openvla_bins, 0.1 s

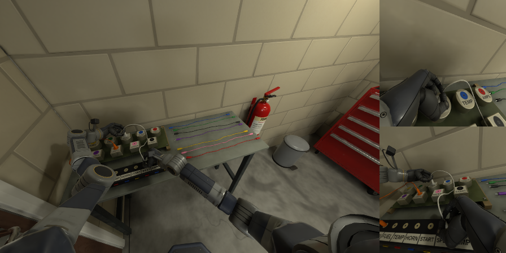R -240 183 653, -78 54 32, -16 -66 73, 0, tips 19 37 105, 19 54 107, 6 43 66, -10 40 59, -21 40 53. L -394 33 779, 73 30 61, 32 64 -70, 0, tips 19 -38 105, 19 -53 107, 6 -44 67, -10 -41 60, -22 -41 54. Base. Camera 626, 0 -75 -66

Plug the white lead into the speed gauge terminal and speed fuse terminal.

129 127 127 128 128 128 26 128 127 128 128 130 128 128 128 128 128 128 128 128 128 128 126 127 126 128 128 128 28 128 129 128 127 126 128 128 128 128 128 128 128 128 128 128 128 128 128
